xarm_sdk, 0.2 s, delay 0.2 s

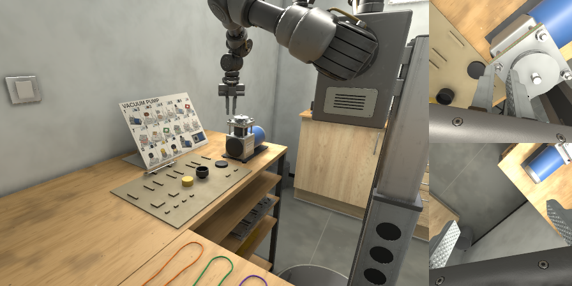R 339 -302 532, 0 0 -100, 53 85 1, 110. L 513 -17 217, 0 -1 -100, -81 -59 0, 16. Base. Camera -9 886 444, 53 -78 -34, -83 -56 0
right.set_servo_cartesian([338.6, -302.1, 531.8, 179.7, 0.0, 148.1])
right.set_gripper_position(850)
left.set_servo_cartesian([512.7, -17.3, 217.2, 180.0, -0.4, -54.0])
left.set_gripper_position(123)
base.move(0.0, 0.0, 0.0)

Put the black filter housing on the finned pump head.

right.set_servo_cartesian([337.6, -302.4, 531.9, 179.7, 0.1, 148.1])
left.set_servo_cartesian([483.6, -42.5, 232.7, 180.0, -0.3, -14.5])
base.move(-0.1, 0.0, 0.0)
